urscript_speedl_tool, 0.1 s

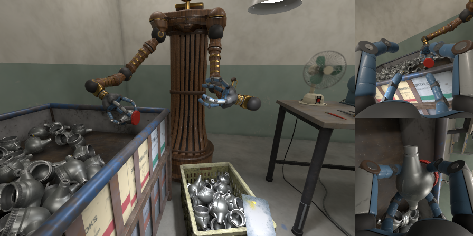R -294 284 961, 76 63 -16, 23 -49 -84, 82, tips 0 -49 178, 53 -1 178, -1 52 178, -48 0 178. L 152 125 916, -97 -25 2, 11 -34 93, 102, tips 0 61 179, 61 0 179, 0 -60 179, -61 0 179. Camera 1070, 0 29 96, 100 0 0

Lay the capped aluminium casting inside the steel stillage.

speedl(in_tool([-0.161, -0.128, 0.113, -0.10, -0.11, -0.08]), a=5) # right
rq_move(167) # right
set_thumb([0.000, 0.000, 0.000]) # right
set_index([0.000, 0.000, 0.000]) # right
set_middle([0.000, 0.000, 0.000]) # right
set_ring([0.000, 0.000, 0.000]) # right
speedl(in_tool([0.000, 0.000, 0.000, 0.00, 0.00, 0.00]), a=5) # left
rq_move(122) # left
set_thumb([0.000, 0.000, 0.000]) # left
set_index([0.000, 0.000, 0.000]) # left
set_middle([0.000, 0.000, 0.000]) # left
set_ring([0.000, 0.000, 0.000]) # left
